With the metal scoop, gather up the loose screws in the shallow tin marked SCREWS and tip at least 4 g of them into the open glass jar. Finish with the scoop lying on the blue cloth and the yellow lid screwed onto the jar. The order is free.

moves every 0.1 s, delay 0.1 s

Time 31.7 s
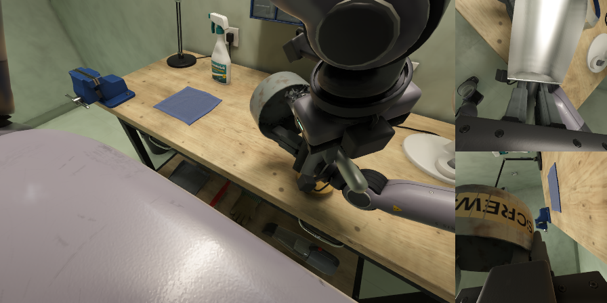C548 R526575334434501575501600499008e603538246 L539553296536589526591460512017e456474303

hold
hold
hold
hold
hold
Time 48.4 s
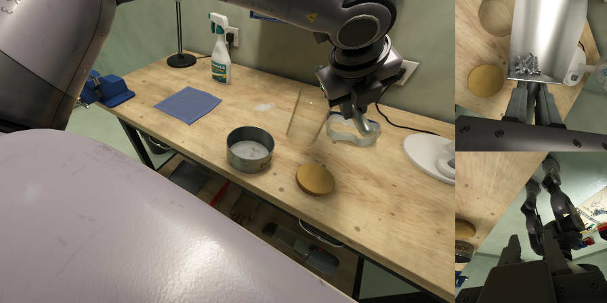C548 R604569259451587495521506402036e623515191 L561557328548583529587450498017e465497322

L504500502493501499500
L507499503485501497500
L506496503481500496500
L503491502481500496500
L501489503482500496500
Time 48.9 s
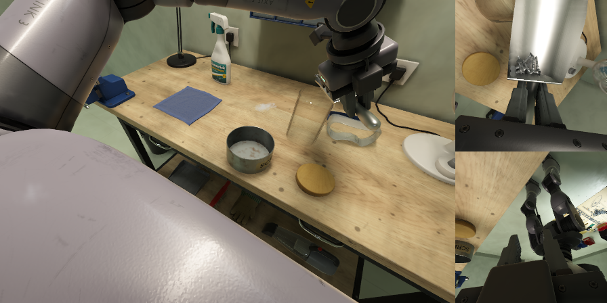C548 R604569259451587495521506402036e623515191 L564556329552585510585447509017e463503325

L501489504482500496500
L501490506482500496500
L500489507483500496500
L500488507485499496500
L501487507486499496500
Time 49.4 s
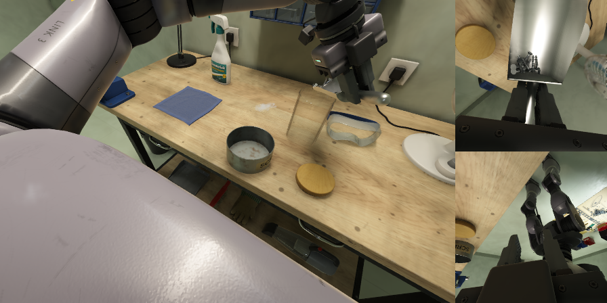C548 R604569259451587495521506402036e623515191 L564550331558579483580447526017e461512330

L501487507487499496500
L500487508488498496500
L500487509488498496500
L500488510488499496500
L500488510488499496500
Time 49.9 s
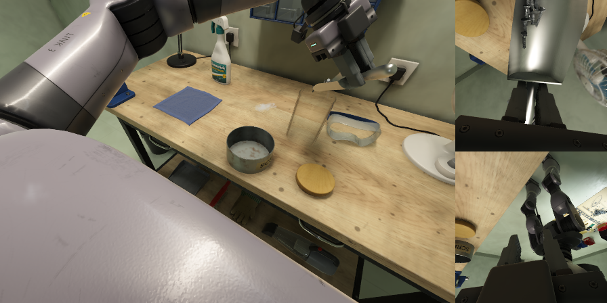C548 R605569259451587495521506402036e623515191 L565543335565569467575449541017e461517331

L500489510488497496500
L500491509491494493500
L500493509494492490500
L500495508496489489500
L501496507497487488500
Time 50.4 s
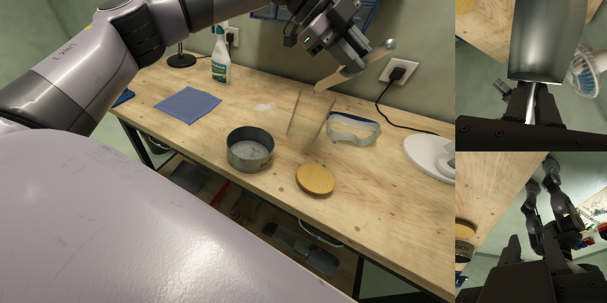C548 R604569259451587495521506402036e623515191 L565538340576553463564448557017e459522333

L500497507497487487500
L500496507497487487500
L499497507498487487500
L499497507498487487500
L499497507497486487500
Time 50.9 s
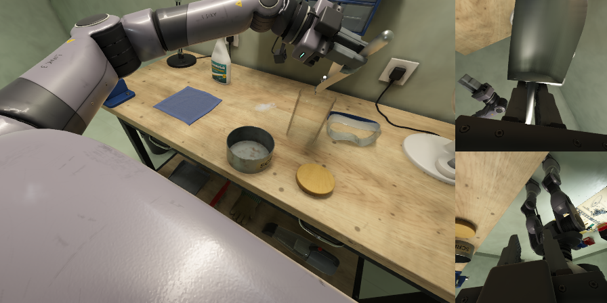C548 R604569259451587495521506402036e623515191 L565537344593532482534439571017e445528335

L499496507497486487500
L499496507497487487500
L498495508496489488500
L497494511492492491500
L496492513487494494500
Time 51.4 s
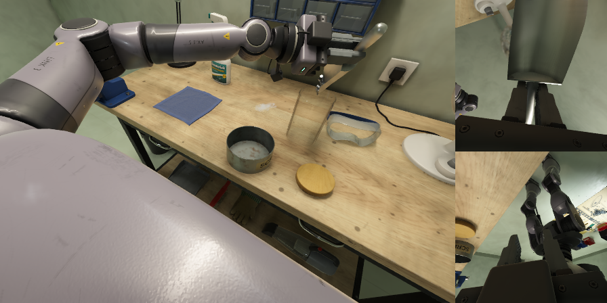C548 R604569259451587495521506402036e623515191 L564535348600509504503440580017e438529335

L496491516484497495500
L496491518483498496500
L495493520482499497500
L495493519481499497500
L495496519481500497500
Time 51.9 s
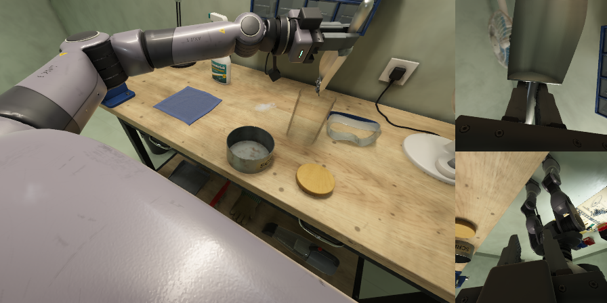C548 R604569259451587495521506402036e623515191 L562531357600503507495468595017e437534335

L495497519482499496500
L494499519483499495500
L492500517484500494500
L488502514487501490500
L484504512490500486500
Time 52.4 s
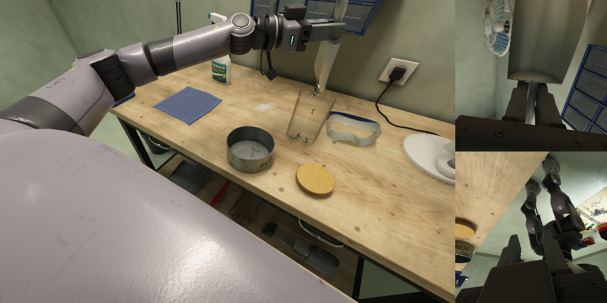C548 R604569259451587495521506402036e623515191 L558530367600496507493500600017e438541334

L480507510492500484500
L479507508494500483500
L479509508494500482500
L480510508494500483500
L486507506496499489500
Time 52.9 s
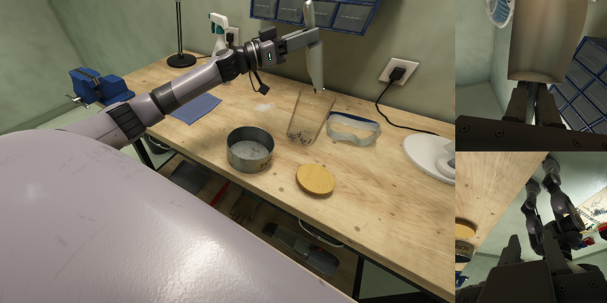C548 R604569259451587495521506402036e623515191 L548534371594468509496516599017e437566328

L495501502499499495500
L504494494506500502500
L510492487512500507500
L512490484515499509500
L512492483516499510500
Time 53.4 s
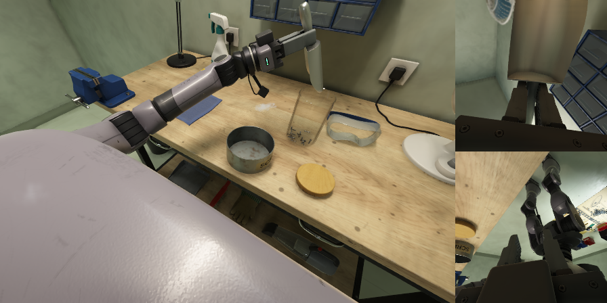C548 R604569259451587495521506402036e623515191 L548533369594466507495506600017e438570326

L513493482516499511500
L513495482516499511500
L513497482516499510500
L513498482516499510500
L513500483516499510500
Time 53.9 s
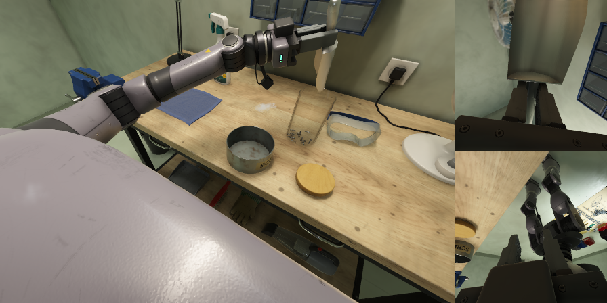C548 R604569259451587495521506402036e623515191 L555531359599484501495476597017e436557331

L514501482516500510500
L513503483516500510500
L513504483516499510500
L513507484516499510500
L512507485515499509500
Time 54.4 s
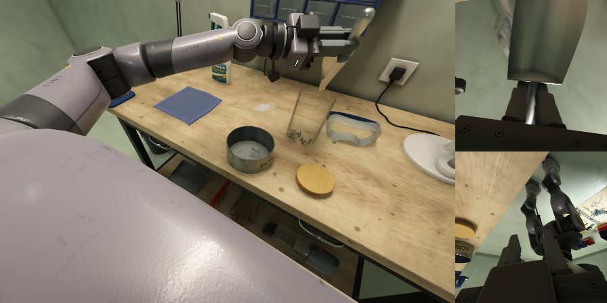C548 R604569259451587495521506402036e623515191 L562533350600503501501448586017e437540334

L507505491510500506500
hold
hold
hold
L494499486506503504500
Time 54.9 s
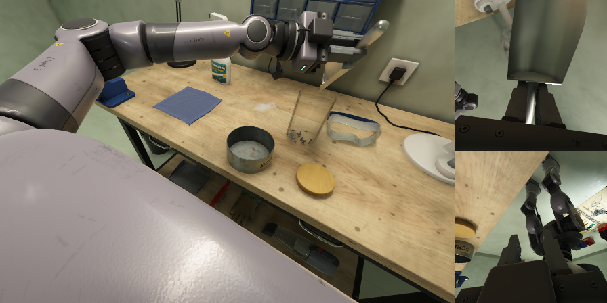C548 R604569259451587495521506402036e623515191 L564535348599510501505439579017e438529335

L487499471512506508500
L483499465515507510500
L483501467515507511500
L483502470514507511500e488472491
L482502474513507510500e488480492
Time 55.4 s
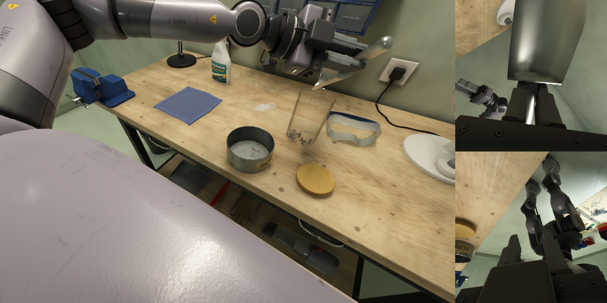C548 R604569259451587495521506402036e623515191 L557535333596526495524425562017e433515332

L476505488511505510500
L471509505509503511500
L465513522507501511500
L461515533505499511500
L459516538504498511500
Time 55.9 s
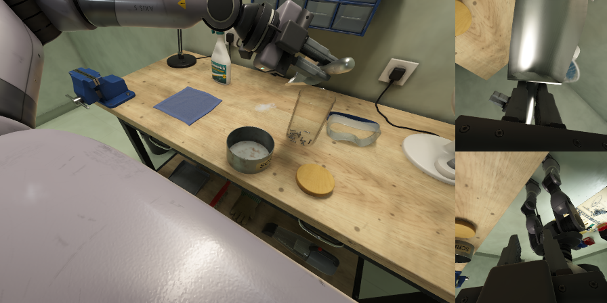C548 R604569259451587495521506402036e623515191 L542540334589546495542423548017e423512328

L459516538504498511500
L460516537504498511500
L460516538504497511500
L459516538504497511500
L459516538504498511500
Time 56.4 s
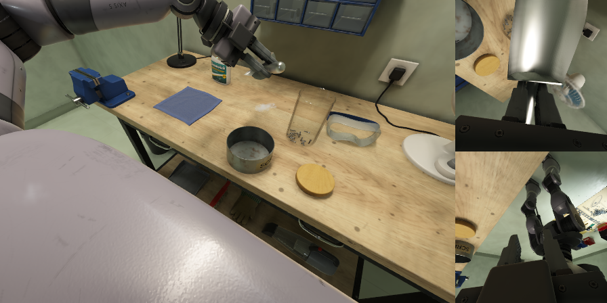C548 R604569259451587495521506402036e623515191 L520548354578563502555430545017e411518325

L459515538504498511500
L459515538504498512500e495500497
L458515538504497512500e497499498
L458515538504497511500e498500499
L458516538504498511500
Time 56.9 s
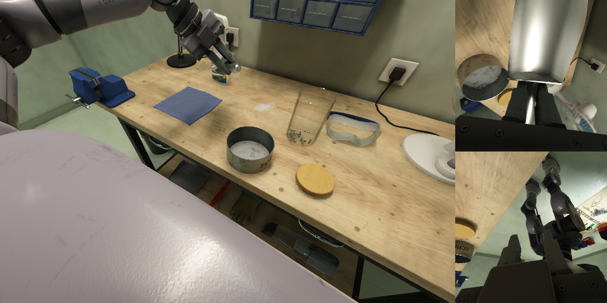C548 R604569259451587495521506402036e623515191 L497556374563577509567440543017e407519323

L458516538504498511500
L458515538504497511500
L459514538504497511500
L459516537504498512500
L462518535504498511500
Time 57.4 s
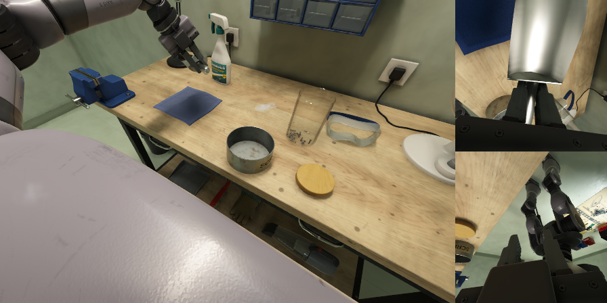C548 R604569259451587495521506402036e623515191 L474564394546587516577452542017e409521324

L469525528504498508500
L479533520503499506500e507506504
L489543511
L497549504
L499552501
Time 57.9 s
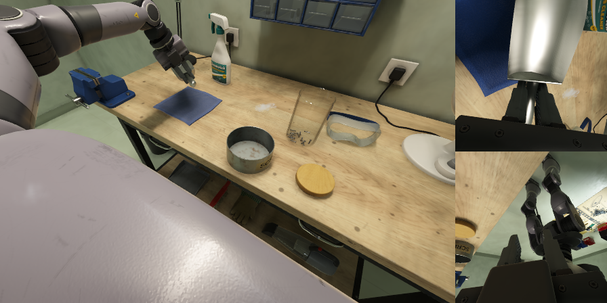C548 R604569259451587495521506402036e623515191 L462582405535591520581459541017e413524327

L500549500
L500539500
L500529500
L500519500
L501514500
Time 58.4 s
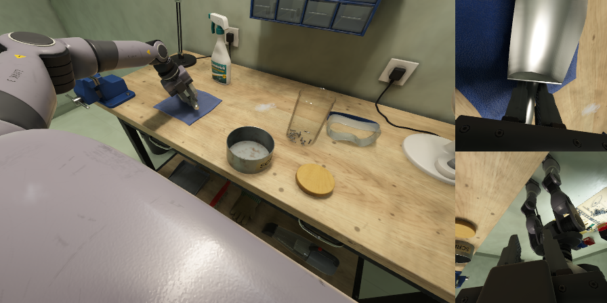C548 R604569259451587495521506402036e623515191 L462603405536591521581459541017e415533329

L500507500
L500502500500499501519
hold
L500500500500500500500
hold
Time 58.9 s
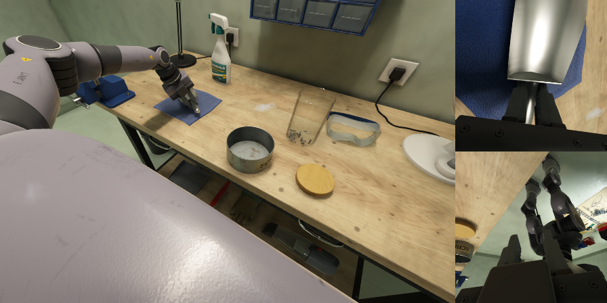C548 R604569259451587495521506402036e623515191 L462606405535591521581460542029e416534329

hold
hold
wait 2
R497504509504495495505 L492480494
R493508518507491490510 L484461488
R490509522509489488500 L480453483
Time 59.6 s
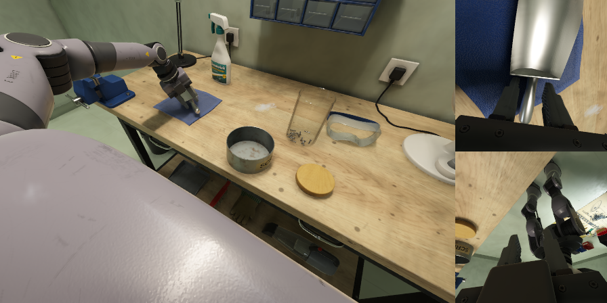C548 R603570262455589496526509404036e622515191 L460601403535591521581459542036e414533328

R491510523509489488509 L482458478500501500497
R492510524509489488500 L494467474502503501497
R492509523508489488505e496491517 L508477471503505503500
R492509523509489488500 L524489469505507505500
R492509524509489487505 L536498468506509505500e498495498
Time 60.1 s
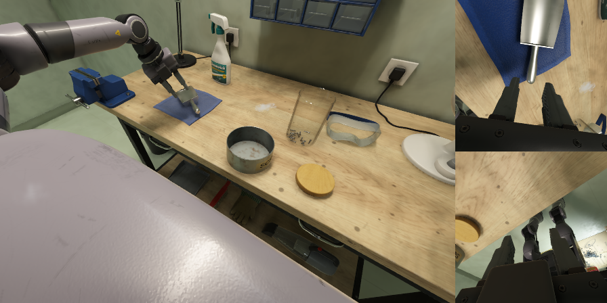C548 R599575274476597504548515413055e621512200 L457583390533591523584460536033e399528319

R492509524509490487500 L543502467507510506494e505493503
R492508523509490488505 L545502467507511506490e511491507
R492508523508489488500 L545503466507511506500
R492508524508489488505 L545502467507511506496
R491508524509489488500 L545503467507511506500
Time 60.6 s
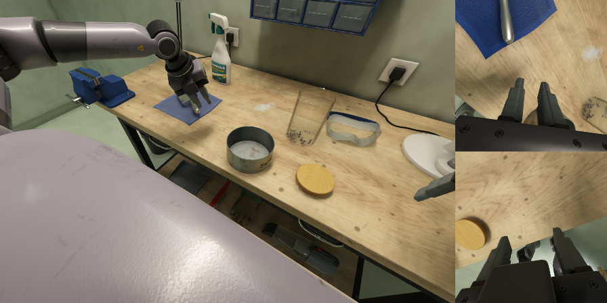C548 R594580286497598517567515428070e618508210 L480584373528591529593467514019e402524320

R492508524509490488505 L545503466507511506496e531487515
R491507524509490488500 L545502466507511505500e534484514
R491507525509489488505 L544502467507511505496
R491507525509489487500 L544503467507510506500
R491507524509489487505 L545503466507510506500
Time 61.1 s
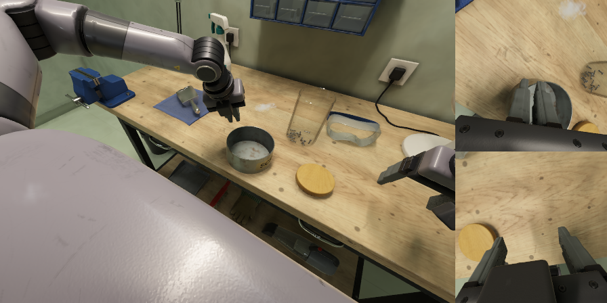C548 R589584299513593534583509445080e614507220 L504585356524590536597477491011e419517328

R490506524509489488500 L545502466507511506500e554489507
R491505523508490489500e489499519 L545502466507511506496e557489503
R494503515505494493500 L545502467508510506500e558491499
L544503467507510506495e559494494
L545502466507511506500e558496489
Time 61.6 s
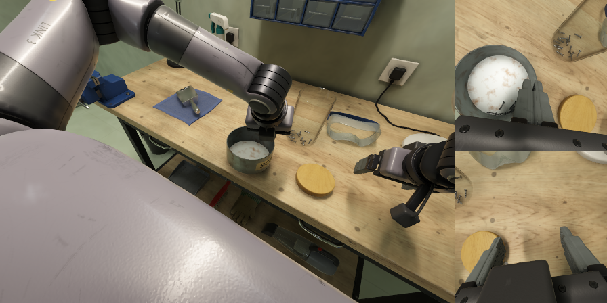C548 R584587309522585548591499459085e609507230 L528586338522587544595491470000e448512332

L542501468507510505500e553498486
L526501480504507503500
L509501493
hold
L499500500
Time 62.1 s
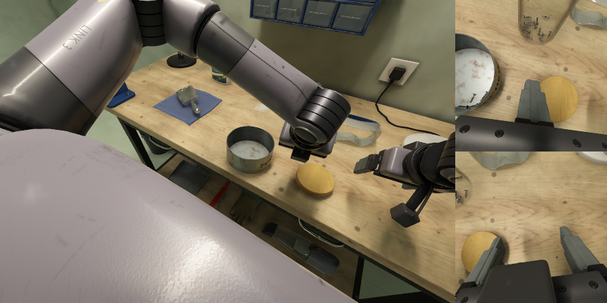C548 R584587309522585548591500459085e609506230 L542587328522585548591500459000e469511327

R500503500 L499503500
R499517500 L498518501
R497533500 L497535501
R497538500 L498539501
R498533500e505529507 L500533500e511517500
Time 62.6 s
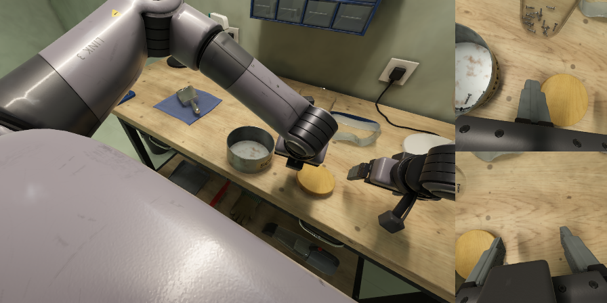C548 R583596309522585548591500459085e609510233 L541596328522585548591500459000e470515328

R499526500e505528505 L501527499
R500521501501500500500 L502522498
R497512502 L503513499
R494504502 L505504498
R494500502 L506499497
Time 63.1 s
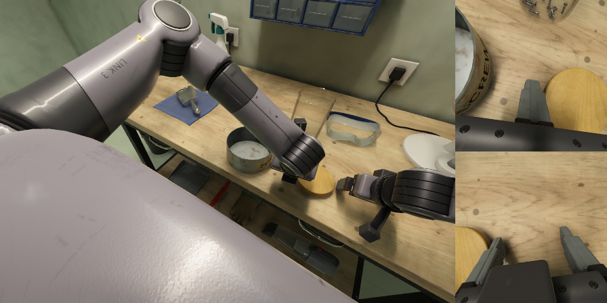C548 R583607309522585548591500459085e610522236 L542608328522585548591500459000e474523328

R495500503 L505499497
R496500503 L504500498
R496500502 L504500498
hold
R497500501 L503500498500500500500
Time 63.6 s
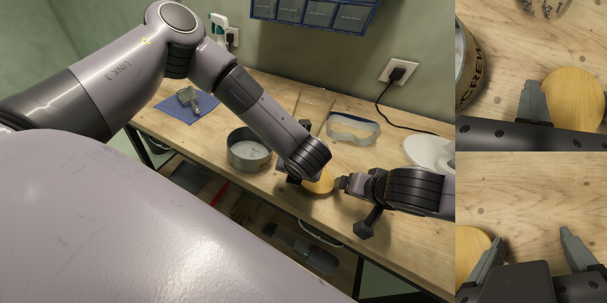C548 R581607310522585548591500459085e609522238 L544608327521585548591500459000e477524327

L503500498
hold
R497497500 L503497497
R496483496 L502483493
R496467493 L502467488
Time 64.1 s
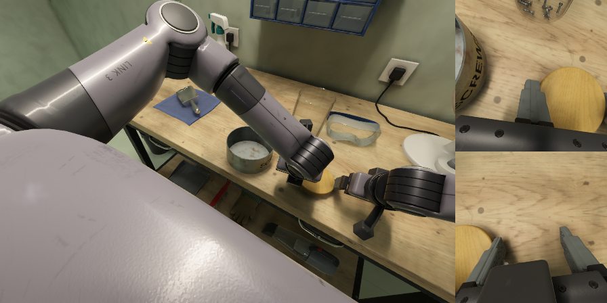C548 R580606310522585548591499459085e609522238 L544607326520585549592501460000e477523327

R495458494 L502458490
R496458500 L503457497
R497459512 L504459508e486476499
R498460521 L505459517e485478499
R498460527500499501500 L505459523e483482500
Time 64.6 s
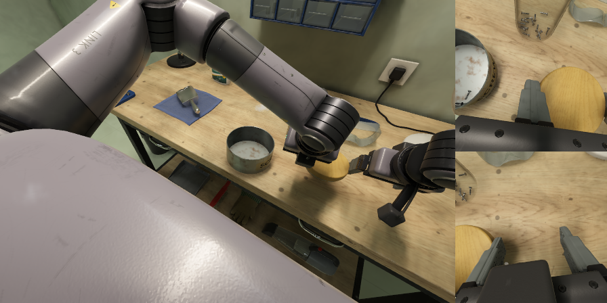C548 R580585311523585548591499459085e609511232 L544586327520585549592501460000e473512326

R498460529 L505459526e482485501
R498460529 L505460526e485487500
R498461530 L505460527500501498500e488488499
R498467531 L505467528
R499475533 L506474530
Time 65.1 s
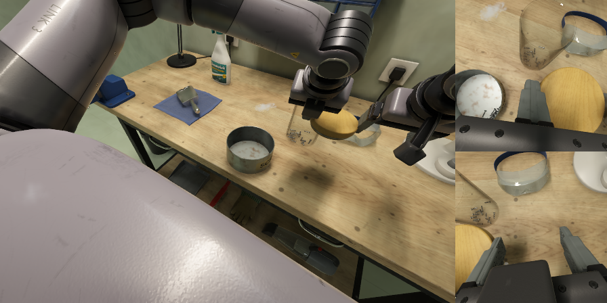C548 R581565325523585548591499459085e603504236 L545566342521585549592501460000e465505326

R499487536 L506486533
R499497538 L506495535
R499503539500499501500 L506502537
R499504540 L506504538
R499505540 L506505537
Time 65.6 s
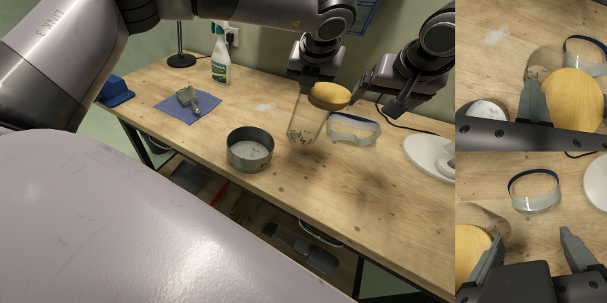C548 R583561344523585548591499459085e593508248 L547562361521585548592500460000e464507327

R499505538501500501500 L505504535
R498504524 L504502521
L503500507
hold
R497499501
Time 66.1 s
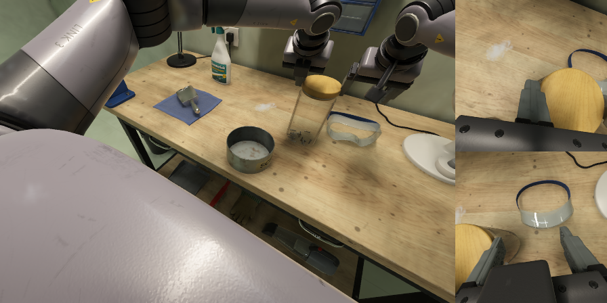C548 R584563356522585548591499458085e580517259 L548564373521585548591500460000e466512329

hold
L503499498
hold
R497501501 L503500497
R496504501 L502503498
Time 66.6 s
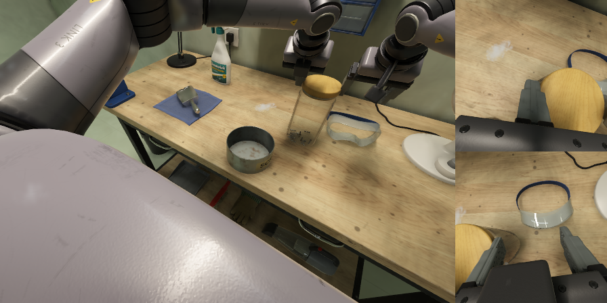C548 R584563357523585548591499458085e580517259 L548564373521585549592500460000e466512329

R495507501 L502506497
R496509500 L502508497
R496509501 L503508497
R496509501 L503508498
R496508501 L502507498
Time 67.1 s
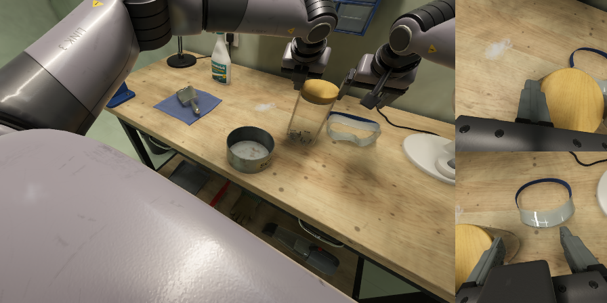C548 R584566356523585548591499458085e581518259 L547567373521585549591500460000e466513329

L502504498
L502504498
hold
hold
R502503499 L497504501
R509502494 L492504503
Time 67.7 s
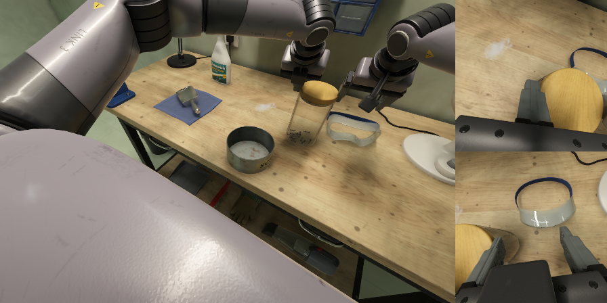C548 R584568356523585548591500458085e582519259 L548568373522584549591500460000e466514329

R521498483 L491504503
R531493471 L496501502
R532492463e539480465 L499490500
R526493459 L501479499500501501518
R518494455 L508476497500504501500
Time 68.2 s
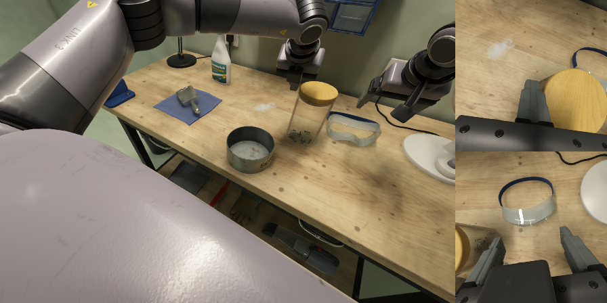C548 R595566345522585549591500459085e596513248 L545567374522585548591500459000e463513330

R514495451 L517484493499507501540
R512496450 L527493489499511501540
R510496453 L531500488499513501540
R506498470 L529505489499511501538
L523508492499509500500
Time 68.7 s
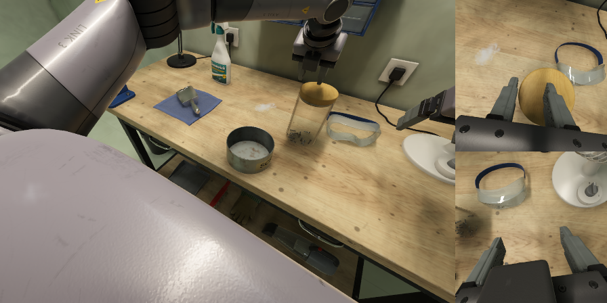C548 R602563320522585549591500459085e612507226 L555560370527586543584500446040e470512327

R500501500 L514510497
L506512500499502500500
L502513500
L501514500
L501515500
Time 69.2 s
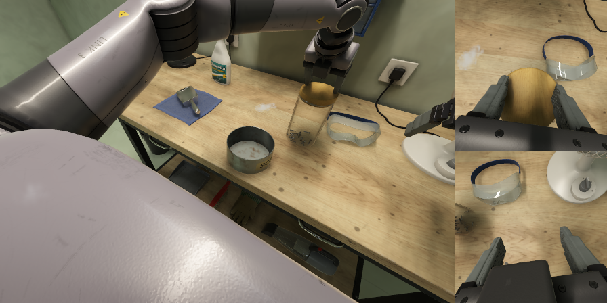C548 R603563318522585548591500459085e613506223 L562564368531586540579500439066e476516326

L502514500499501500500
L503514500499507500500
L503514499498514500500
L503514499498518501500
L502514498498518501500
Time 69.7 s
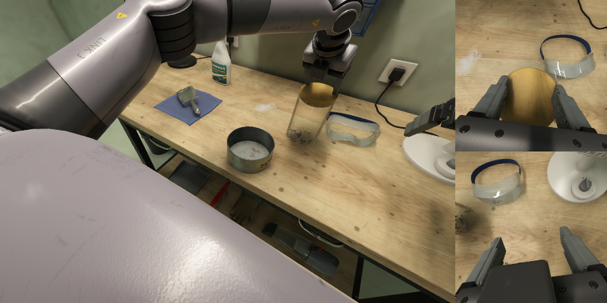C548 R603563318522585548591500459085e613507224 L563564368535586538573501432066e475517327

L503514499499518501500
L502514499499517501500
L501514499498512501500
hold
hold
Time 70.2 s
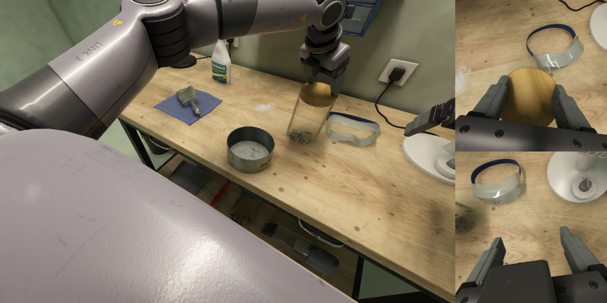C548 R603563318522585548591500459085e613506224 L564564367544586527551501414066e472520329

hold
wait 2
R502502502
R502502503
hold
hold
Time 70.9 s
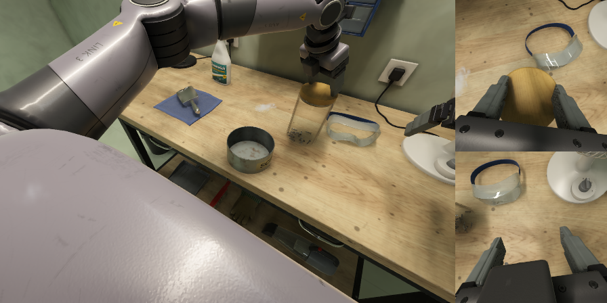C548 R603563318522585548591500459085e613507224 L564564367544586527550501414066e472520329

R501501501
L499511499
L497500497
L492487493
L485479486e481482502
L478477480
L472484475
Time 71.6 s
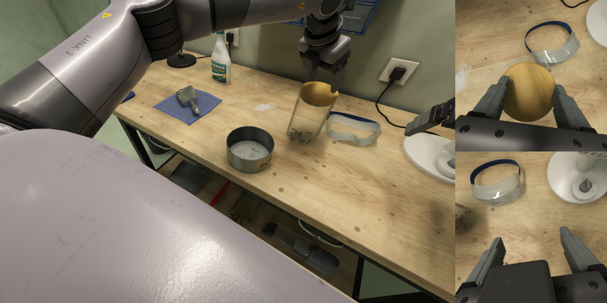C548 R603564318521585548591500459085e612507223 L560560364543587525550500414066e467516329

L469489473
L468491472500500500500
L470491473
L480495483
hold
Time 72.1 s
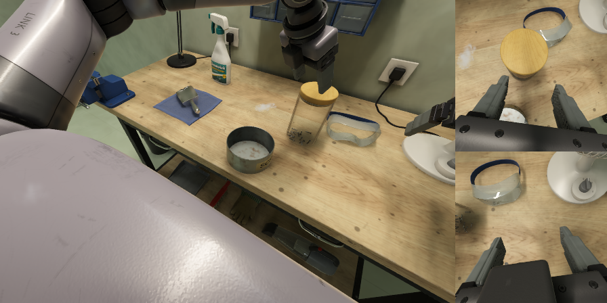C548 R603563318522585548591500459085e613507224 L545553350543586526551500414066e449509331

hold
L501500500
hold
hold
hold
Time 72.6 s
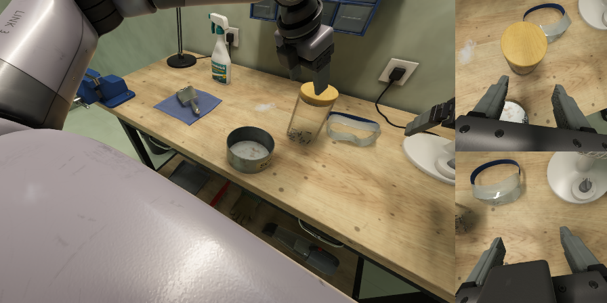C548 R603563318522585548591500459085e613507223 L543552348543587525551500414066e447509331

hold
hold
hold
hold
hold
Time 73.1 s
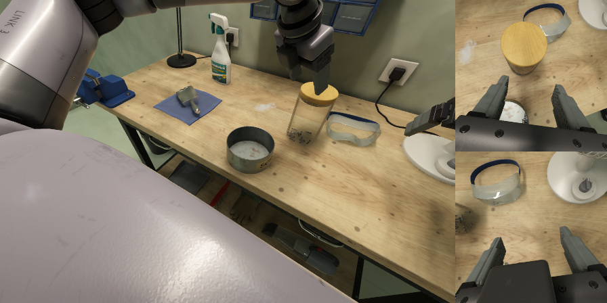C548 R603564318522585548591500459085e613507223 L543552348543587525551500414066e447509331

hold
hold
hold
hold
hold
